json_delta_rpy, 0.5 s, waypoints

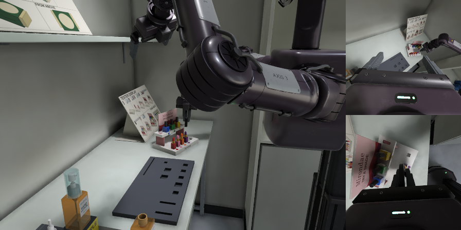R 479 -434 158, 6 -21 -98, -100 -1 -6, 13. L 510 67 544, 43 -65 -62, -63 -71 31, 110. Base. Camera 265 804 559, 22 -93 -29, -97 -23 0

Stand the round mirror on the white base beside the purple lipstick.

{"right": {"position": {"x": -17.0, "y": -43.2, "z": -50.2}, "rotation": {"roll": -2.4, "pitch": 3.7, "yaw": -19.9}, "grip": 0.07}, "left": {"position": {"x": 0.0, "y": -0.2, "z": 0.0}, "rotation": {"roll": -0.1, "pitch": -0.1, "yaw": 0.0}}, "base": {"forward": 0.0, "left": 0.1, "turn_left": 0.0}}
